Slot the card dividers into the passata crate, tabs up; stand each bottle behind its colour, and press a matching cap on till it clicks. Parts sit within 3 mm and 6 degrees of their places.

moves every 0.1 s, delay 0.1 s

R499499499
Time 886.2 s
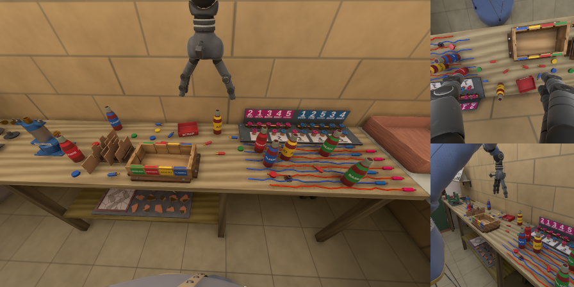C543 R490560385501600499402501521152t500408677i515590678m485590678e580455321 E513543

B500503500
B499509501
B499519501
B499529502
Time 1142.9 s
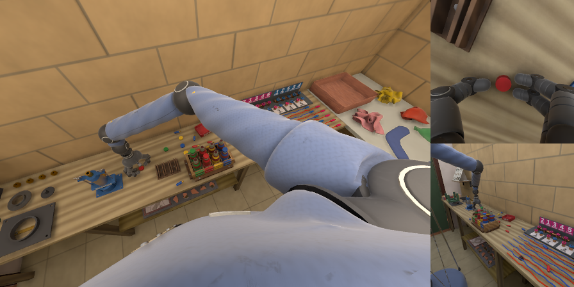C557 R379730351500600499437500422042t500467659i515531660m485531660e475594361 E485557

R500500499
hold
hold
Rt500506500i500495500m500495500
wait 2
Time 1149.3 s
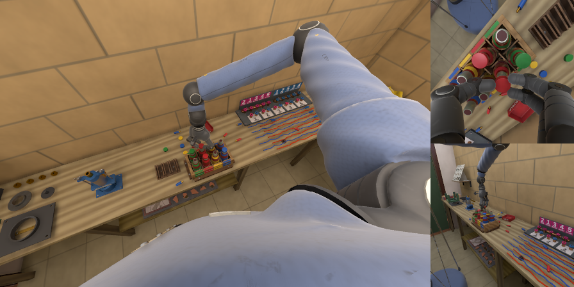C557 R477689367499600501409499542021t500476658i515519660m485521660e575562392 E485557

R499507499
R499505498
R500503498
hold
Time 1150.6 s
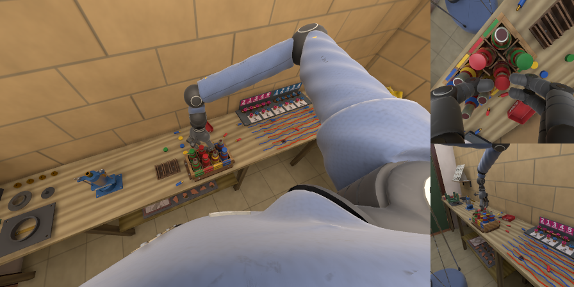C557 R477690368498600501409498542029t500473659i515523660m485524660e575563392 E485557

hold
hold
hold
R499498500499500499500t500507500i500495500m500495500
R498498500499500498500
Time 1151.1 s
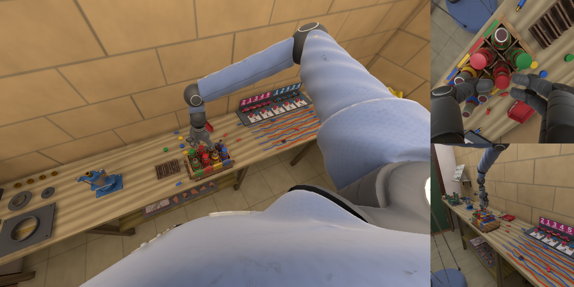C557 R477689368498600501409498542032t500472658i515526660m485526660e575563392 E485557

Rm500495500
R498499499t500503500i500495500m500495500
Rt500502500i500496500m500495500
Rt500502500i500496500m500495500
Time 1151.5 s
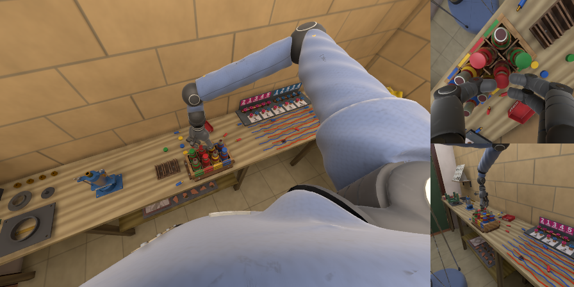C557 R476689368500600500409500542019t500479659i515521660m485520660e573562392 E485557

Rt500503500i500495500m500495500
Rt500504500m500495500
R499500499t500504500i500495500m500495500
Rt500504500i500495500m500495500
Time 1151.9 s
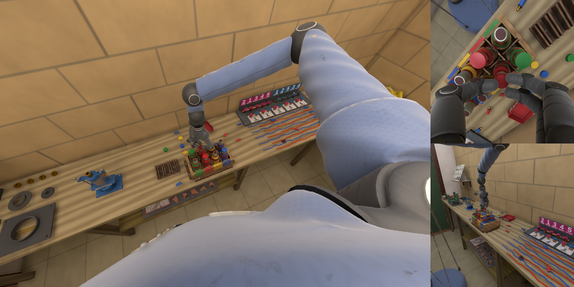C557 R476689368500600500409500542010t500482659i515515660m485514660e573562392 E485557

Rt500504500i500495500m500495500
Rt500504500i500495500m500495500
Rt500504500i500496501
Rt500505500
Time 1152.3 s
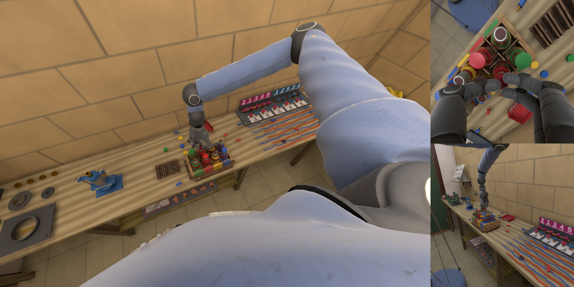C557 R476690368500600500409500542000t500487659i515510660m485509660e573563392 E485557

Rt500501499i500499499m500499499
R500500498t500504497i500496498m500496498
R500501498t500508495i500493496m500493496
R499501499t500511493i500491495m500491495
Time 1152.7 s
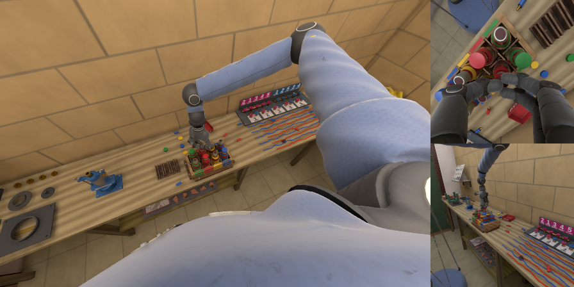C557 R476690368500600500409500542000t500490658i515507660m485506659e573563392 E485557

R499502499t500508495i500493496m500494496
R499503499t500502499i500498499m500499499
R499504498t500499501i500501501m500501501
R500507498t500503499i500498500m500498500
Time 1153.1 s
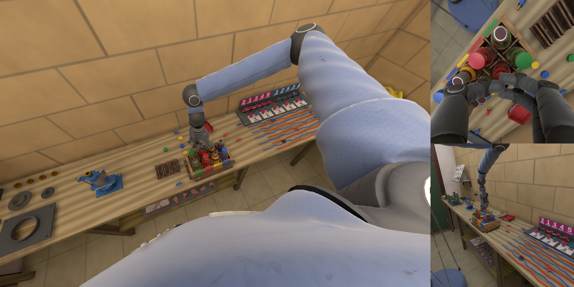C557 R476691368500600500409500542000t500493656i515504658m485504658e573563392 E485557

R500509499t500507496i500494497m500494497
R500511499t500509496i500493497m500493497
R500513498t500508496
R501514498
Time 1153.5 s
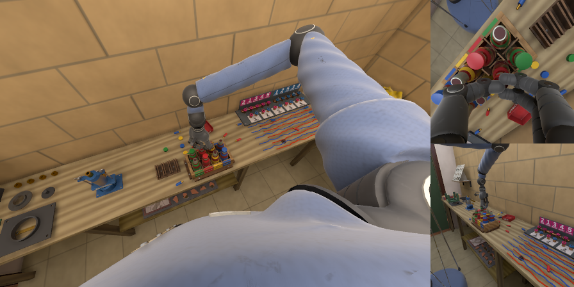C557 R476692369500600500409500542000t500494655i515503656m485503656e573564393 E485557

R501514498
hold
R501510498
R502505498
R501502497
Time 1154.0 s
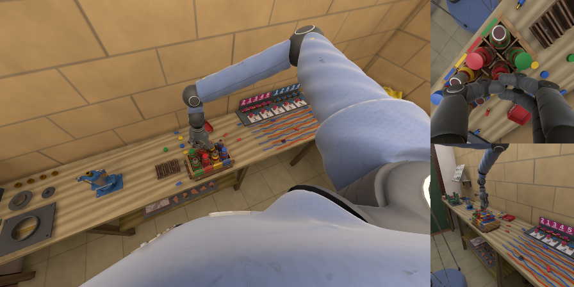C557 R476692369500600500409500542000t500494654i515503656m485503656e573565393 E485557

R501500497i500495499m500495499e500497500
R501499497e500497500
hold
Rt500506497i500495498m500495498
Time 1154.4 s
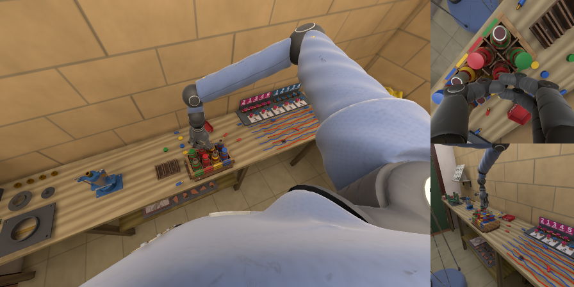C557 R476691368500600500409500542000t500494656i515503657m485503657e573563392 E485557

hold
R500500499t500505497i500496498m500496498
R500495499t500498499i500503500m500503500
R499487499t500485502i500517502m500517502
R496475499t500478504i500523502m500523502
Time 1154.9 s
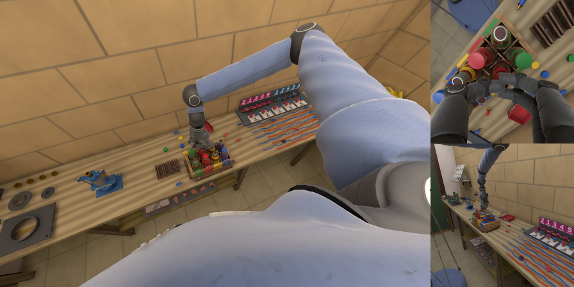C557 R476690368500600500409500542000t500493656i515504658m485504658e573563392 E485557

R490468500500499500500t500477504i500521502m500521502e494477503
R475476504i500515501m500515501e475469505
R461489509500498499500i500508500e457476506
R450499514500498499500
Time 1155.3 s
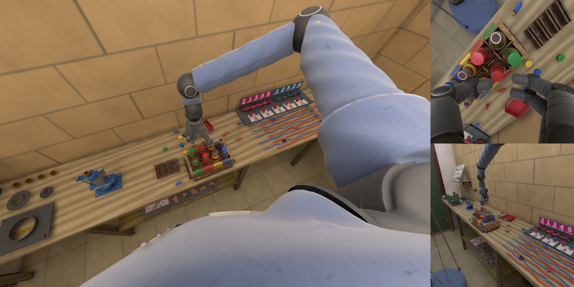C557 R473679369500600500409499541032t500471660i515525660m485525660e568551393 E485557

R447509514500497500500t500499500
R447512515500496500500t500500499e453510499
R450517514500496500500e452512498
R451522512501497501500e454517496
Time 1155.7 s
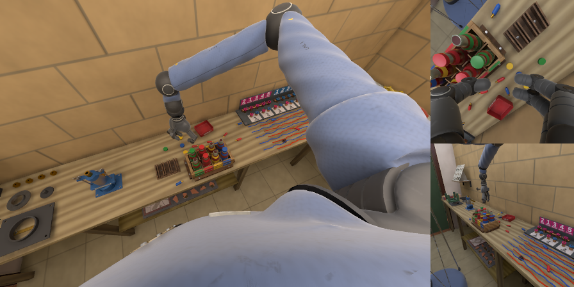C557 R450682375501600499407501537042t500467660i515531660m485531660e547553394 E485557

R452528511501497501500e456522494
R452526513501496501500e455525491
R454531512501496501500e458533489
R455531512501497501500
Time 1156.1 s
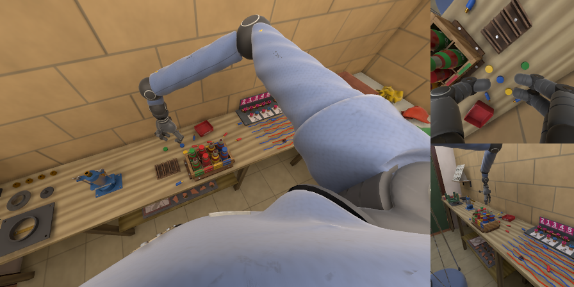C557 R430693381501600499405501532042t500467659i515531660m485531660e526560391 E485557

R459533510501498501500
R469532508502498501500
R482532504
R492524501
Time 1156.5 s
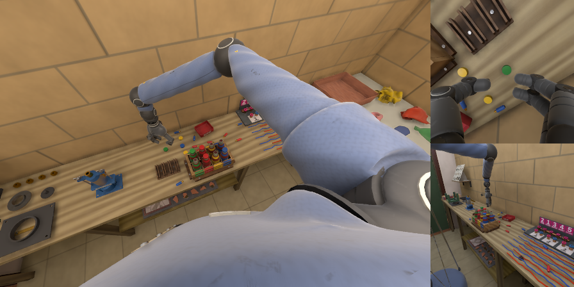C557 R413707385501600499404501528042t500467659i515531660m485531660e510572385 E485557

R498515500
R501506500
R501502499
hold
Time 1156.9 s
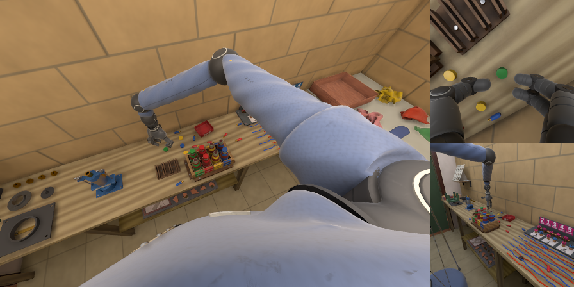C557 R411715386500600500404500528042t500467659i515531660m485531660e507578383 E485557

hold
hold
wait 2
R501499498
hold
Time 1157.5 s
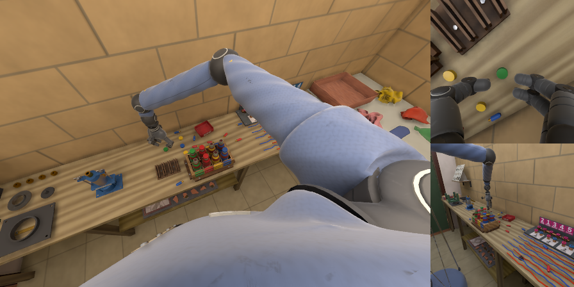C557 R411715386500600500404500528042t500467659i515531660m485531660e507578383 E485557

hold
hold
R499505499
R499512499
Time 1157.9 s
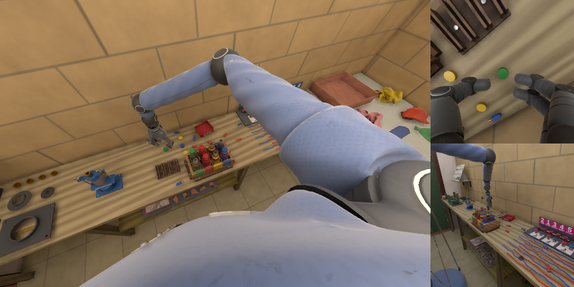C557 R411715386500600500404500528042t500467659i515531660m485531660e508578383 E485557

R500521499e492514494
R500527500e491516493
R500525499500500500500
R500519498
